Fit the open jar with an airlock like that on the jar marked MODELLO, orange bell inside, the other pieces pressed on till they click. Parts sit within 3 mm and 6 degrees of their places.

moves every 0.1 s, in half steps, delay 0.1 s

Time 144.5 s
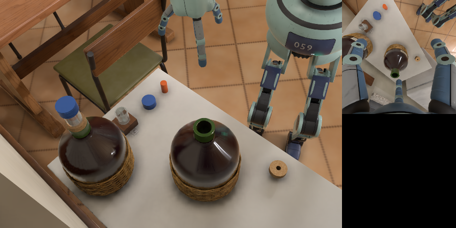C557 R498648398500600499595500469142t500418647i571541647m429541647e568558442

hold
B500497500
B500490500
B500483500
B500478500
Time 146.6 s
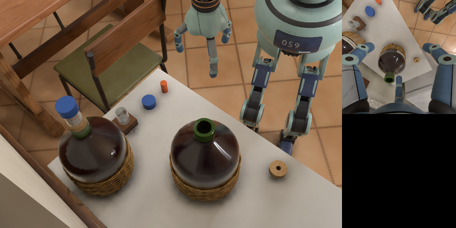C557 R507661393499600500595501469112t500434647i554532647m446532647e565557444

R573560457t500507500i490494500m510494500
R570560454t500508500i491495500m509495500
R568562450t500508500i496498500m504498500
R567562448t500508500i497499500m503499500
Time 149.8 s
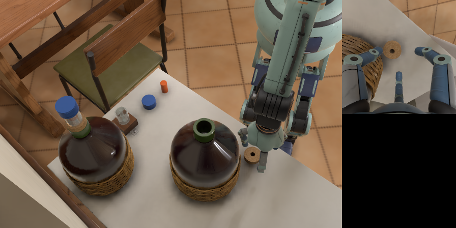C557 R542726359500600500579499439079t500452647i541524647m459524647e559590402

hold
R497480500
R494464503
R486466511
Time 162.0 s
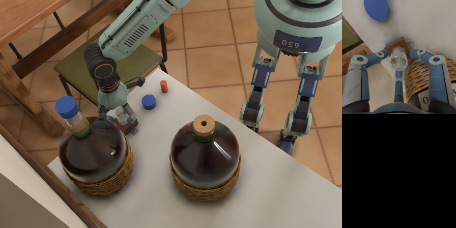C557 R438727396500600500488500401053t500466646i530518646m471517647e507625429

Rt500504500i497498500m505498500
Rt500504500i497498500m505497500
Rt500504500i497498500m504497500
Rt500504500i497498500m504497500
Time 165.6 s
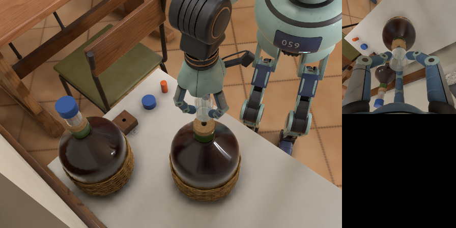C557 R502654352500600500475500403034t500474646i522513646m481512646e553574420

hold
R500500500
hold
R499506501
R499512501501502499500
R499516501
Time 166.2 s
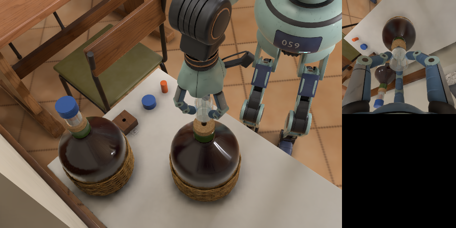C557 R502654352500600500475500403034t500474646i522513646m481512646e553574420

R500514500
R500516500
R500518500
R500512500
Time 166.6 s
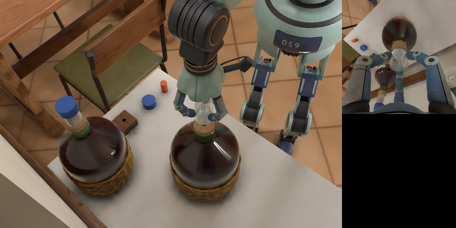C557 R502658352501600501475501403034t500474646i522513646m481512646e552575419

hold
hold
R500510500
R500522500
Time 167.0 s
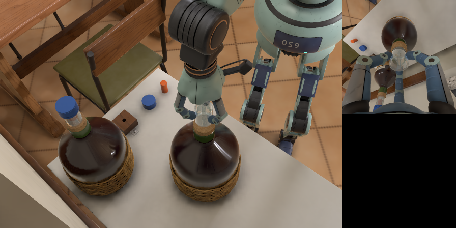C557 R502659352501600501475501403034t500474646i522513646m481512646e552575419

R500528500
R500526500
R500522500
R500526500t501515494i481490492m519488490
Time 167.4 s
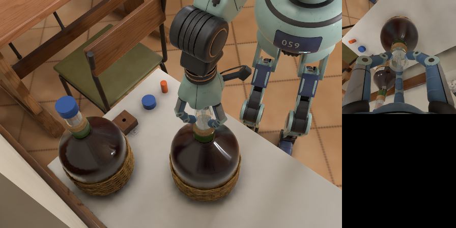C557 R502664352501600501475501403034t500474646i522513646m481512646e551576418

R500526500t500517493i480488490m521487488
R500522500t500519492i478487488m523485486
R500514500
R500504500i478487489
R500498500
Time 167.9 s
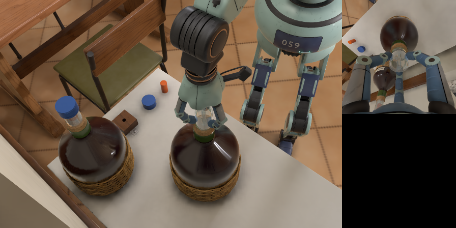C557 R502664352500600500474500403033t500474646i522513645m481512645e551577418

R500494500
R500494500
Rt500517493i480488490m521487488
Rt500519492i477487488m523486487
hold
Rt500515494i483490492m518489491
R501494501t500505498i494497498m506496497
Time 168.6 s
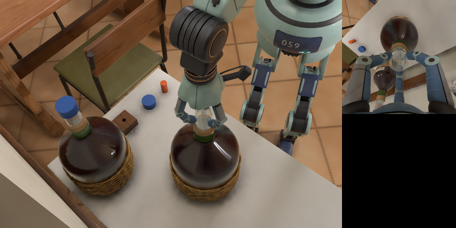C557 R502664352501600501474501403033t500474646i522513645m481512646e551576418

R501490501t500499500i501500500m499500500
R500474500t500497500i503501500m498501500
R500456500t500495500i504502500m496502500
R500446503t500491500i508505500m489506499
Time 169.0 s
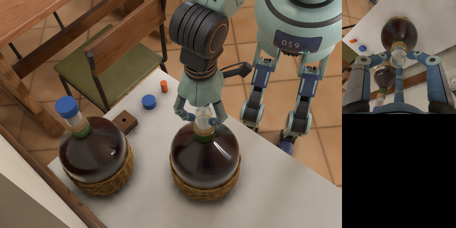C557 R502660352501600501475501403039t500471646i525514646m479513647e552576419

R497442508t500493500i506504500m491505500
R491448525t500496500
R483460545
R474484568
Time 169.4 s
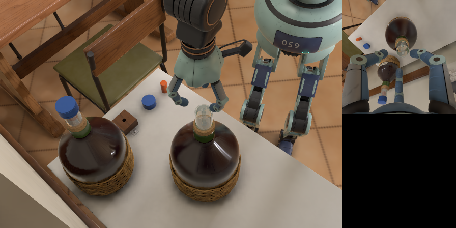C557 R500648356500600500475501403055t500464646i531518646m470518646e553572422

R468508585500502500500m499500500
R462528593
R462540593500502500500
R465550590
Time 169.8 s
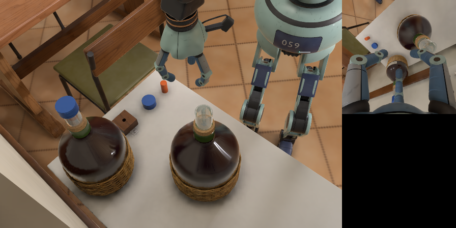C557 R493651374501600500474500404056t500464646i531518646m469518646e553566431

R467556586501504501500
R468562585
R469564580500502500500
R471568576500502500500
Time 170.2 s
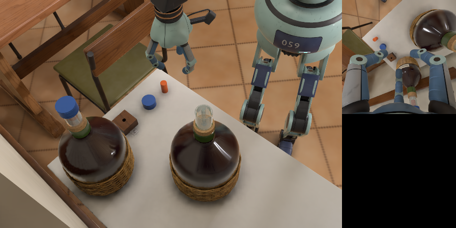C557 R485664394500600500472500404056t500464646i531518646m469518646e551564437

R471570573501504501500
R471574573
R471578570500502500500
R474580565500502500500
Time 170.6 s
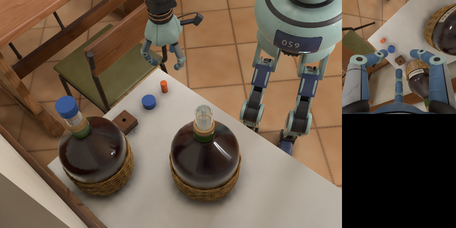C557 R479680410501600500470500405056t500464646i531518646m469518646e544567440

R475584563501502501500
R477590559500502503500
R480592554
R483594545501502501500
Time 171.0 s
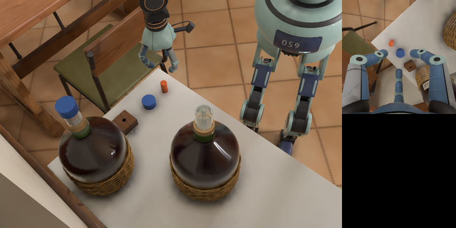C557 R473699423500600499468500405056t500464646i531518646m469518646e533574442

R487596535
R493582521500502500500
R496564510
R499542504
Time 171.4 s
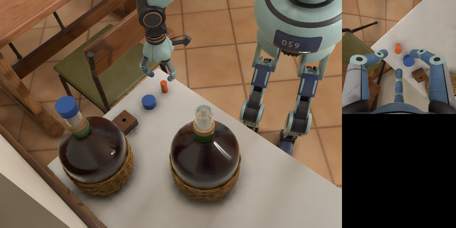C557 R470719430501600500467500406056t500464646i531518646m469518646e521585441

R500524500
R500510500
hold
hold
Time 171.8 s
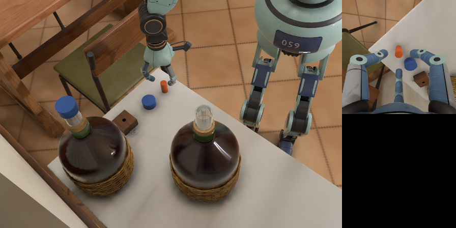C557 R470724430500600500467500406056t500464646i531518646m469518646e518589441

hold
R497514500t500510500i492495500m504498500
R493526499
R496532499501500501500t500504500i497498500m504498500
R497532500t500503500i497498500m504498500
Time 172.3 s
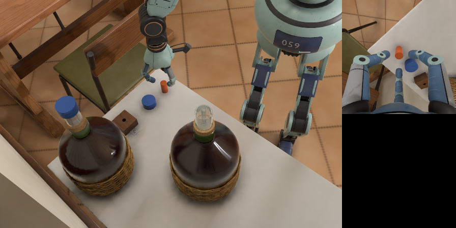C557 R470726430500600500467500406046t500471646i526515646m471517646e517592440

R500526500m504497500
R500516500t500499500i500500501m501499500
R500508500t500505498i494497498m506496498
Rt500501500i499500500m501500500
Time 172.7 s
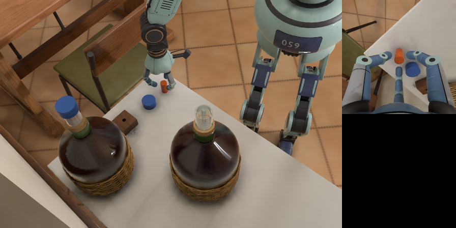C557 R469732430500600500467500406040t500473646i524514646m475514646e515596439

Rt500507498i492496497m508496497
Rt500511496i486492494m514492494
Rt500503501i498499501m502499501
Ri501500503m499500503
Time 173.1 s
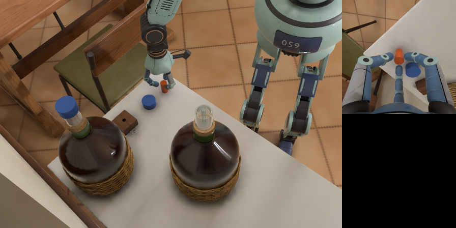C557 R469732430500600500467500406023t500480644i516510644m483510644e514596439

Rt500496502i503502502m496502502
Rt500504499i495497498m505497498
Rt500509496i489494495m510494495
Rt500503500i498499501m502499501
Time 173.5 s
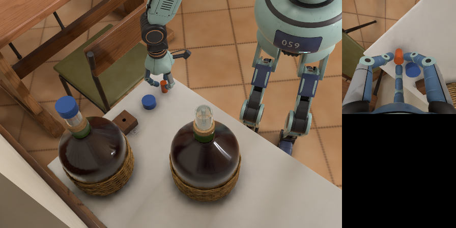C557 R469732430500600500467500406024t500479646i517510645m482510645e514596439

Rt500498501i502501502m498501502
Rt500502500i498498499m502499499
Rt500506498i493495496m508496496
Rt500507497i492495496m508495496
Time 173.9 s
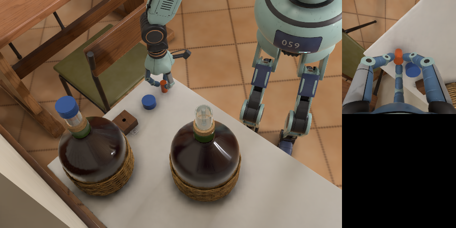C557 R469732430500600500467500406021t500481646i515509646m484509646e514596439

R500498500t500508497i491495496m508495496
R500482500
R501460499
R503436494i492495496
